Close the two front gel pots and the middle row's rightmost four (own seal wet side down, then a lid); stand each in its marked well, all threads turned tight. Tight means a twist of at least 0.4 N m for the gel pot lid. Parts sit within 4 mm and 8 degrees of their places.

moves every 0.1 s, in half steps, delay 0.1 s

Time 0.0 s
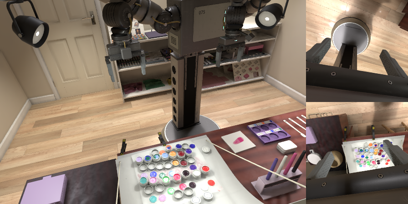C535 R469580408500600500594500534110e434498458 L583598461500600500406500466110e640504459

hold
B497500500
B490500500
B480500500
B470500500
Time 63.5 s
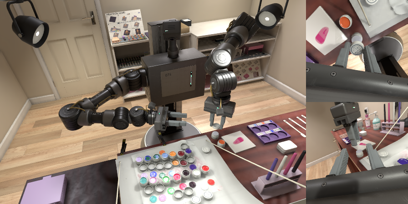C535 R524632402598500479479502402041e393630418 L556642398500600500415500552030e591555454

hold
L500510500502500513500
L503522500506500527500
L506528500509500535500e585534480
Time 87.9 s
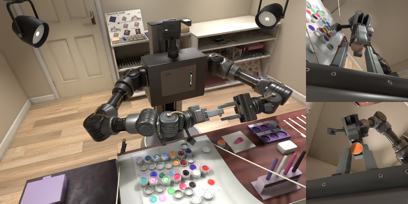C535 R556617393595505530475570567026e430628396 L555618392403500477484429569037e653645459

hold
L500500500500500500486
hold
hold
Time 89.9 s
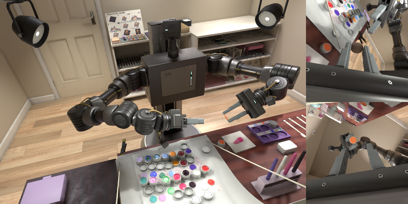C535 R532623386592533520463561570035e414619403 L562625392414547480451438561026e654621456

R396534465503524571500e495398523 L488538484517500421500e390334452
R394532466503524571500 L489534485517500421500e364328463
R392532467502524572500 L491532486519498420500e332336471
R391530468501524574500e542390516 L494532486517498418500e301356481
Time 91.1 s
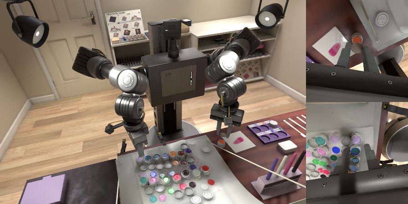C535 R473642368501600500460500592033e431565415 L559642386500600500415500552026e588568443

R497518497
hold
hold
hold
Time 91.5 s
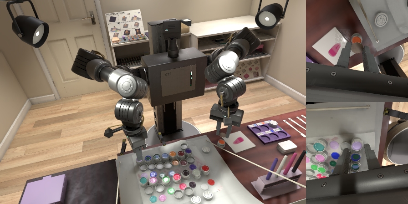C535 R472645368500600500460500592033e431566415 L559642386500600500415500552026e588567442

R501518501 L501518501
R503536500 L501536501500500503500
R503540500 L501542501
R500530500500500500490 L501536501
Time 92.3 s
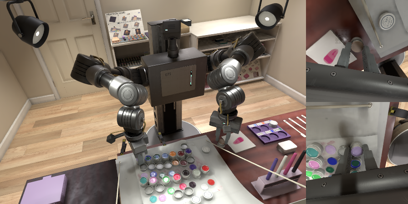C535 R472652368500600500460500592026e430570412 L559651386499600500415499552026e593572440

hold
hold
hold
hold
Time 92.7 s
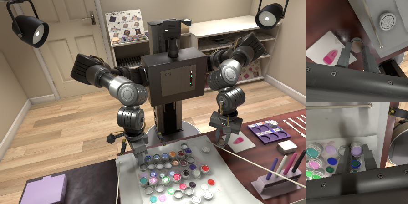C535 R472652368500600500460500592026e429570412 L559652386498600501415498552026e593573439

L500498500500500500505
hold
hold
hold
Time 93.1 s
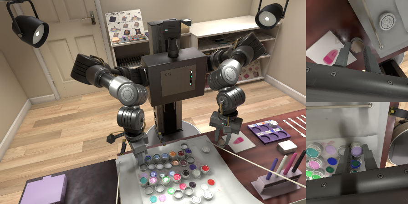C535 R472652368500600500460500592026e429570412 L559652386498600501415498552031e593573439

hold
hold
R500492500 L500480500
R500482500 L501460501
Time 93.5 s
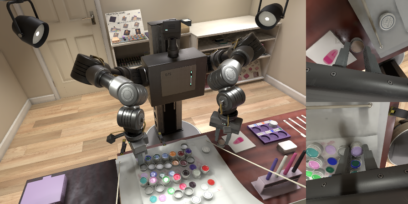C535 R472652368500600500460500592026e430570412 L559651386498600501415498552031e592572440

R500466500 L501442501497500506500
R500456500 L503436506495500514510
R501448501 L507440507492500536500
R506444503 L512450511487500559500e669516534
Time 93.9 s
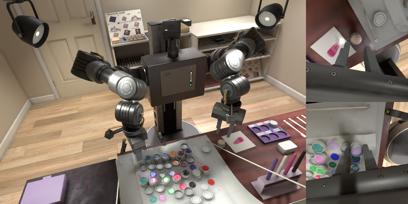C535 R472644368501600500460500592026e431566415 L559638387487599498416490553035e600567444

R524452509 L522456512484500572500
R552462517 L528458517482500576500
R576480526e548478503 L531464520482500576500
R592492532e561472507 L534468520484500574500
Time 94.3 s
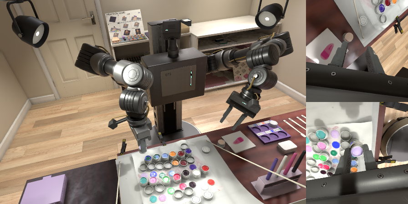C535 R479636370500600500460500592026e435562416 L563631389447584488426461555041e630576451

R602500539e567476504 L538468521484500574500
R607500540 L541468524482500576500
R605500539 L544468523482500576500
R602500536 L544470523484500574500
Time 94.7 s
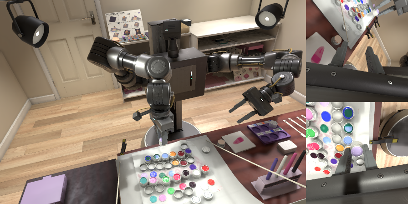C535 R502636379500600500460500592026e451558416 L572624394411540479456436563041e662608468

R605500536 L542470522485500570500e551620563
R604500537 L536474519487500559500
R604500537 L522484512492500536500
R604500537e585500510 L509494505497500516500
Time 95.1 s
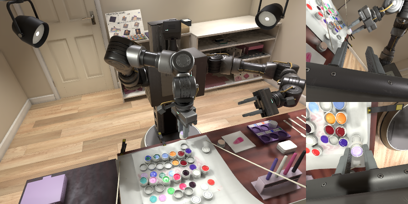C535 R521636385500600500460500592026e463558416 L579619397403504477481429568041e669625477

R604502537e590502517
R601500538e589506518
R601506538e590512520
R598514535
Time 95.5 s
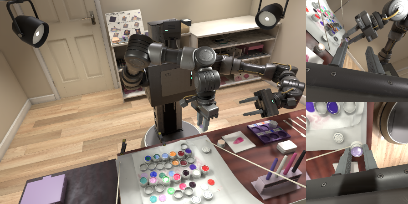C535 R542636393500600500460500592026e481559419 L579618398403500477483429569041e669628478

R576538526
R549558517
R523566507
R507560504
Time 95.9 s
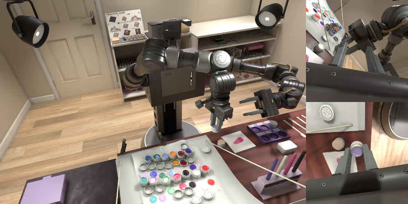C535 R556646398500600500460500592026e496566419 L579619398403500477484429569041e669628478

R501546501
R499532501
R499516499
R499506499500500500508
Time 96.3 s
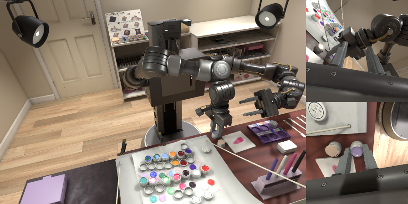C535 R556653398500600500460500592026e496570416 L579619398403500477484429569041e669628478

R500500500
hold
hold
hold
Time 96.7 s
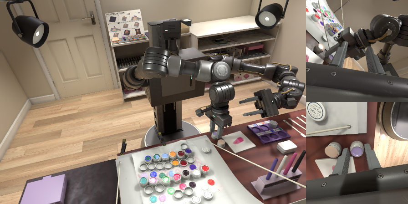C535 R556654398500600500460500592034e496570416 L579619398403500477484429569041e669628478

hold
R500486500
R499470499
R500448500
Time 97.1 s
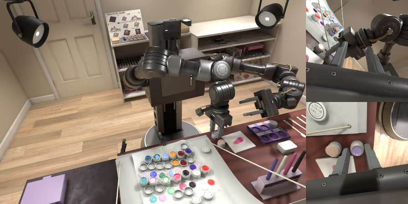C535 R556652398500600500460500592034e496570416 L579619398403500477484429569041e669628478

R494438497
R470452486
R438478473e447476493
R412494460500498500500e423482481
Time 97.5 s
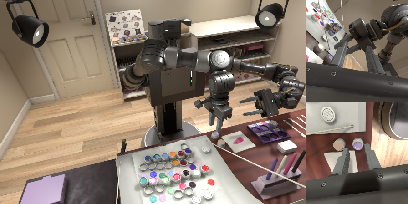C535 R552642397500600500460500592034e494564419 L579618398403500477484429569041e669628478

R399496454500496500503e414486479
R394496453500494500500e414490482
R393494451501494501500
R393494451501494501500
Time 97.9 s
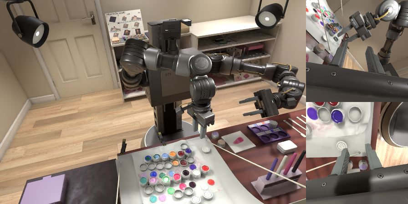C535 R532641387500600500457500590037e477561415 L579619398403500477484429569041e669628478

R394494450500494500500
R396494451499494501500
R393496451500494503500e435494503
R394496453501494501500e441494506
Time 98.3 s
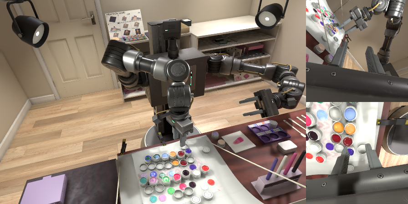C535 R511640377500600500453500588037e461561414 L579618398403500477484429569041e669628478

R393494451500494500500
R396494451499494501500
R400496452499494501500
R412502460
